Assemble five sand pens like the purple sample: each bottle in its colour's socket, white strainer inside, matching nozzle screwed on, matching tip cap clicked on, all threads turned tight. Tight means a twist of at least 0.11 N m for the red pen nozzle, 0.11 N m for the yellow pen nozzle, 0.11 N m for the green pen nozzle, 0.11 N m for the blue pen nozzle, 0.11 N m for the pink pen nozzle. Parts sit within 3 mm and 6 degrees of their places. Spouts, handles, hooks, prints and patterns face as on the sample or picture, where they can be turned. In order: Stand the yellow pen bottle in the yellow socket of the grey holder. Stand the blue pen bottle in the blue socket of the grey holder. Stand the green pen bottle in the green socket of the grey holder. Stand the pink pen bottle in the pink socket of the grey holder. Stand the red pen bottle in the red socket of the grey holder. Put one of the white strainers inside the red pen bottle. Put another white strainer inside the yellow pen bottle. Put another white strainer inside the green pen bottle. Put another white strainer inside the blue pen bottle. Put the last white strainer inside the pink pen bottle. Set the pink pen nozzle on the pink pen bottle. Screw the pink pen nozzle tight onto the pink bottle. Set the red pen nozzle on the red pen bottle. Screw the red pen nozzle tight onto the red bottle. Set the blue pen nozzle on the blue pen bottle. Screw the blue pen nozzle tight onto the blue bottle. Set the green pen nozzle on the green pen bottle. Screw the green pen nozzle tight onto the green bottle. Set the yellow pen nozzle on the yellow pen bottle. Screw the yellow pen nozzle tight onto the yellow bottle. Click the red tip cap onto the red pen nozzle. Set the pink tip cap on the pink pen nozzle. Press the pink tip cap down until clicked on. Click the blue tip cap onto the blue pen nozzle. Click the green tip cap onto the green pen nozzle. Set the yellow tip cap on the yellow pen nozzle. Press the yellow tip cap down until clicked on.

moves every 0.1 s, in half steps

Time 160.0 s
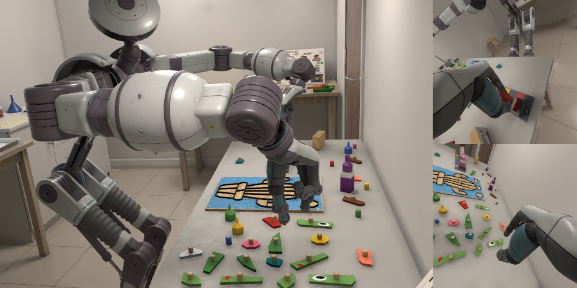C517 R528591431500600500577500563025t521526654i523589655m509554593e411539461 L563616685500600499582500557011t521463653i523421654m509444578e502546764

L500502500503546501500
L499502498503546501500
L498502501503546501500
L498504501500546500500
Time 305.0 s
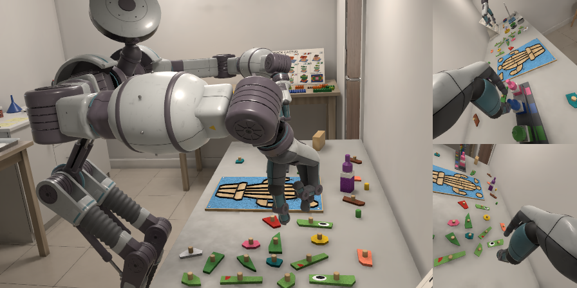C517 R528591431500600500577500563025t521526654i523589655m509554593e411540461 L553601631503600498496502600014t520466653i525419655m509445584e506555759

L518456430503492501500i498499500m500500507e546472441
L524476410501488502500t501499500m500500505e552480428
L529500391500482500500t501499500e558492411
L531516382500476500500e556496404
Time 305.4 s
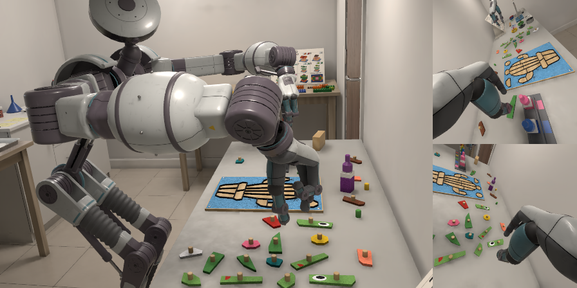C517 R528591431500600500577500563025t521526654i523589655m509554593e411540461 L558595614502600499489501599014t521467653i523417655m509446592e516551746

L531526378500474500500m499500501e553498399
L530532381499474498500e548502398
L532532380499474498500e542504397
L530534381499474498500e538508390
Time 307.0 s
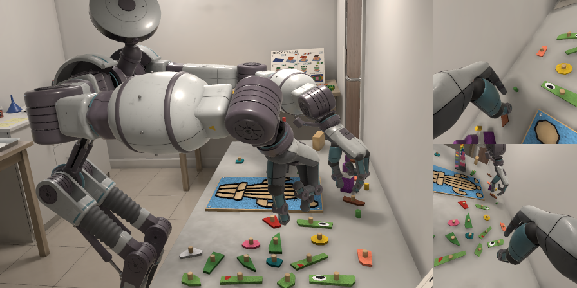C517 R528591431500600500577500563025t521526654i523589655m509554593e411540461 L583621519498600501428498569014t521466653i523418655m508446593e527558646

L519534435
L510532463
L506520487
hold
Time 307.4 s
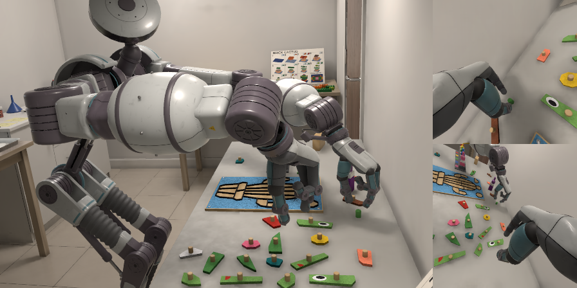C517 R528591431500600500577500563025t521526654i523589655m509554593e411540461 L585627509499600500426499567014t521466653i523418655m508446593e522562633

L503502501
hold
hold
hold
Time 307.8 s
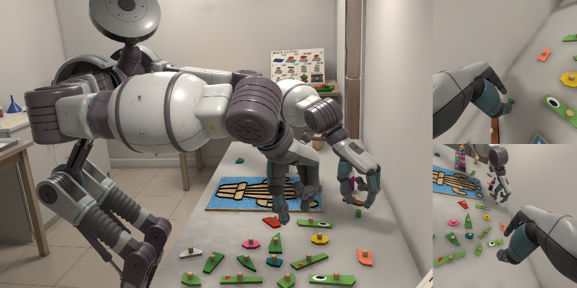C517 R528591431500600500577500563025t521526654i523589655m509554593e411540461 L585627509500600500426500567014t521466653i523418655m508446593e522562633

L500512500
L500526500
L500534500e498510492
L500528500e498506492
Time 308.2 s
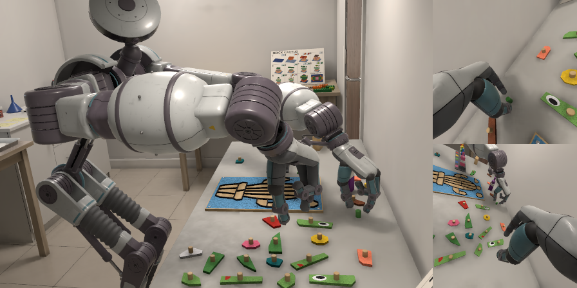C517 R528591431500600500577500563025t521526654i523589655m509554593e411540461 L585632509500600500426500567014t521466653i523418655m508446593e521564633

L499514498e499506494
L499506498e499504498
Le501502497
hold
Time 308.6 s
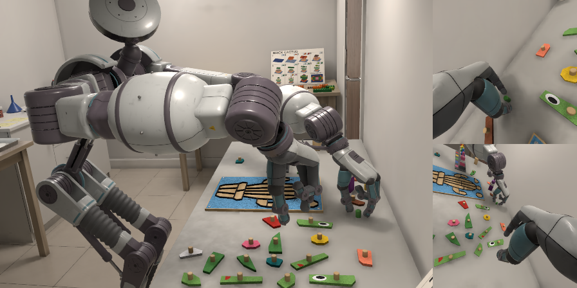C517 R528591431500600500577500563025t521526654i523589655m509554593e411540461 L585633509500600500426500567014t521466653i523418655m508446593e521565632

hold
L500502500t500496500i500503500
Lt500495500i500504500
L500502500t500495500i500504500
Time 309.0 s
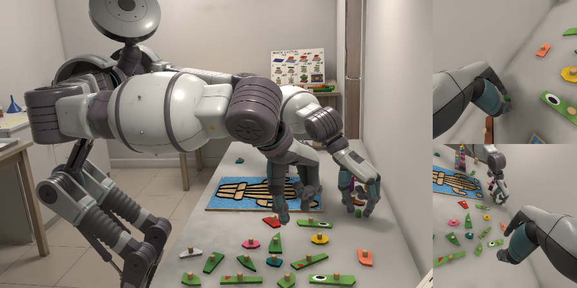C517 R528591431500600500577500563025t521526654i523589655m509554593e411540461 L585634509500600500426500567009t521463653i523420655m508446593e521565632

Lt500495500i500504500
Lt500496500i500504500
Lt500496500i501504500
Lt500496500i501505500
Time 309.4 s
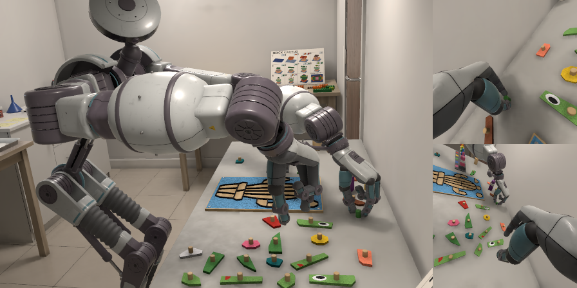C517 R528591431500600500577500563025t521526654i523589655m509554593e411540461 L585634509500600500426500567003t521458653i524424655m508446593e521565632

Lt500495500i501505500
Lt500496499i500504499
L500498500t501492497i501508497m501500497
L499478503t502488495i502512495m501501496
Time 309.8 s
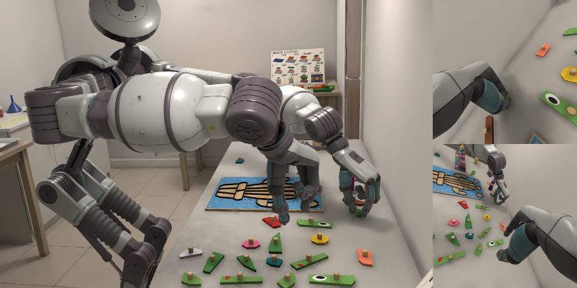C517 R528591431500600500577500563025t521526654i523589655m509554593e411540461 L585633509500600500426500567000t521457653i524426655m509446591e521565632

L498452508i502511496
L495428526t502487496i502512496m500500496
L490422548m500500496e534452566
L487428578m500500496
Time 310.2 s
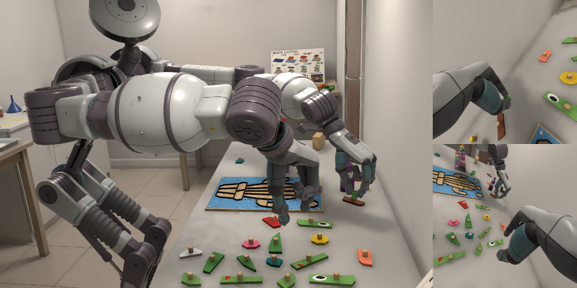C517 R528591431500600500577500563025t521526654i523589655m509554593e411540461 L584620515501600500426501567000t521456653i524427654m509447586e525558640

L482442600501502502500m500500496
L480458616
L476466621502502503500m500500496e527478631
L475474623502502503500e520478631
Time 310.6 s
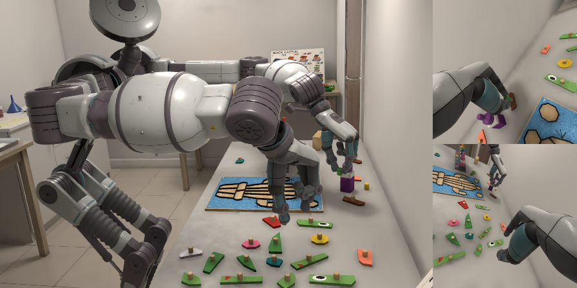C517 R528591431500600500577500563025t521526654i523589655m509554593e411540461 L580612535501600500426501568000t521456653i524427654m509446582e532553665

L476478625501504502500e512482631
L474484626m500499498e505490633
L477482627502502503500e497488629
L476482625502502503500e490488626
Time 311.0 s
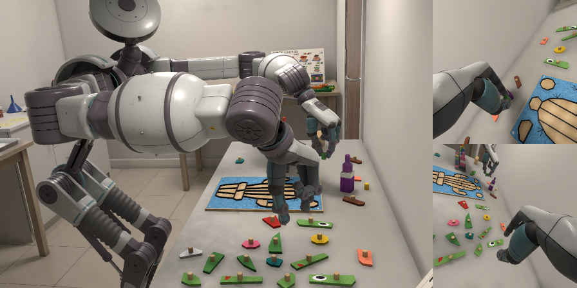C517 R528591431500600500577500563025t521526654i523589655m509554593e411540461 L575608559501600500428501569000t521456653i524427654m509446579e533550692

L476480625502504503500m500498499e484488623
L474482626e477490622
L476480625e471488621
L476482625501502502500e465490618
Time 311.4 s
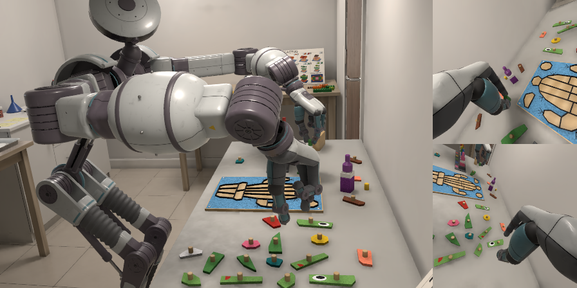C517 R528591431500600500577500563025t521526654i523589655m509554593e411540461 L569603587501600500429501570001t521456653i524427654m509444578e529548716

L476484625503504501500e457492621
L476480625e450490618
L476482625502504503500e445492613
L476482625e438490613
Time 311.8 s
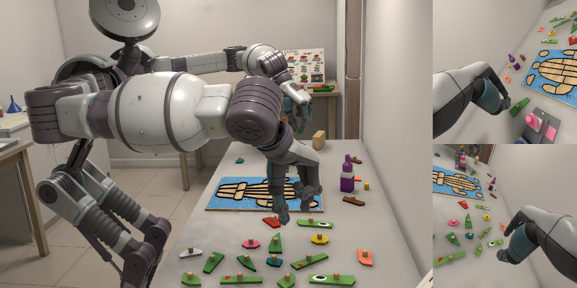C517 R528591431500600500577500563025t521526654i523589655m509554593e411540461 L564599612501600501431500572001t521456653i524427654m509444578e519546740

L476480625
L476482625501502502500
L476488625
L476494618501502502500e420500591
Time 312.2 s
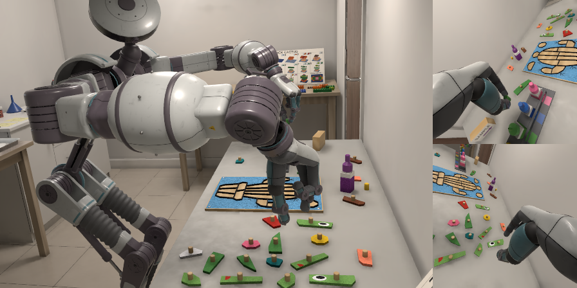C517 R528591431500600500577500563025t521526654i523589655m509554593e411540461 L560596633501600501431500573001t521456653i524427654m509444578e504546761

L480502604501502502500e424498579
L485516575e443504556
L492524545e464506534
L497522518
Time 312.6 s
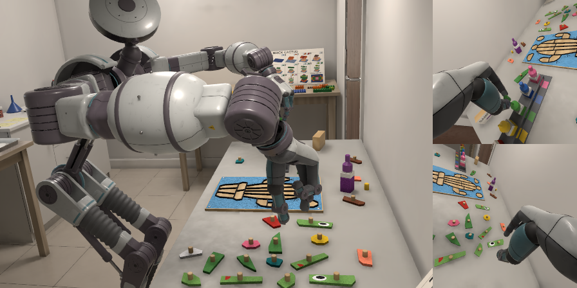C517 R528591431500600500577500563025t521526654i523589655m509554593e411541461 L556598649500600500432500573001t521456653i524427654m509444578e492546774

hold
hold
hold
hold
L501502502
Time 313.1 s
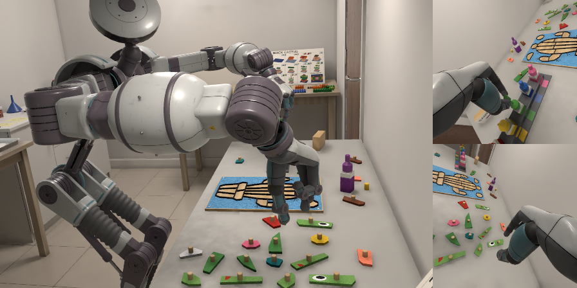C517 R528591431500600500577500563025t521526654i523589655m509554593e411541461 L556599650500600501432499573001t521456653i524427654m509444578e492546774

L502508503499500498500
L500512504496500498500
L500512504t503487497
L499510503497500499500
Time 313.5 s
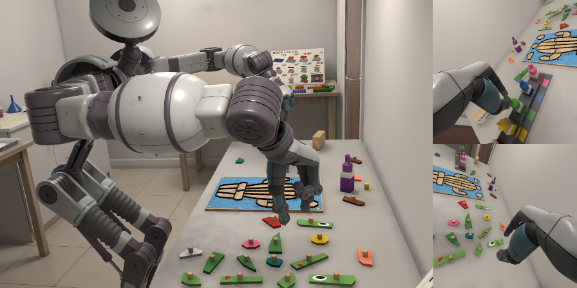C517 R528591431500600500577500563025t521526654i523589655m509554593e411541461 L556601651501600499432501573001t521456653i524427654m509444578e490547775

L500510500
L502512499
L502512499
L500510500
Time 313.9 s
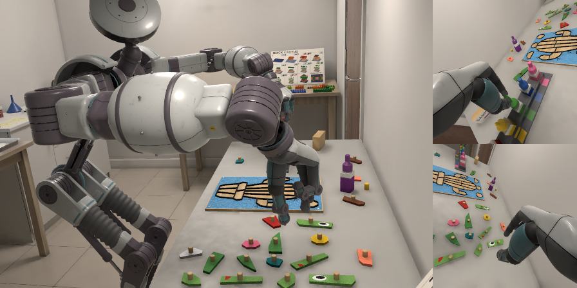C517 R528591431500600500577500563025t521526654i523589655m509554593e411541461 L557603651501600499432502573000t522456653i524427654m509444578e490548775

L498510501
L500510500
L500510500
hold
